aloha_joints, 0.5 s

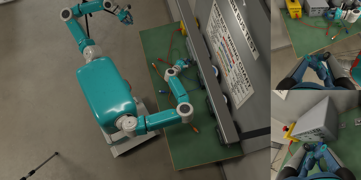R joints 90 37 -88 102 15 -57 -85, 605 -2 55, 85 36 -38, -35 -15 -92, 8, tips 0 9 111, -17 0 75, 0 31 125, 12 0 97. L joints 134 122 -116 122 -49 59 -61, 387 364 186, 43 -60 -68, 2 -74 67, 22, tips 0 -6 112, -17 0 76, 0 -41 123, 12 0 97. Torso joints 332. Base. Camera 100 -621 1577, 5 36 -93, 88 -45 -12
[2.334, 2.134, -2.026, 2.131, -0.856, 1.026, -1.060, 0.17, 0.000, -0.006, 0.112, -0.017, 0.000, 0.076, 0.000, -0.041, 0.123, 0.012, 0.000, 0.097, 1.569, 0.640, -1.538, 1.781, 0.261, -1.004, -1.490, 0.06, 0.000, 0.009, 0.111, -0.017, 0.000, 0.075, 0.000, 0.031, 0.125, 0.012, 0.000, 0.097, 0.332, 0.000, 0.000, 0.000]

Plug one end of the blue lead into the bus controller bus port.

[2.334, 2.134, -2.026, 2.131, -0.856, 1.026, -1.060, 0.05, 0.000, -0.018, 0.098, -0.017, 0.000, 0.080, 0.000, -0.042, 0.123, 0.014, 0.000, 0.097, 1.552, 0.633, -1.535, 1.744, 0.214, -0.985, -1.475, 0.00, 0.000, 0.022, 0.096, -0.017, 0.000, 0.080, 0.000, 0.026, 0.124, 0.014, 0.000, 0.097, 0.332, 0.000, 0.000, 0.001]
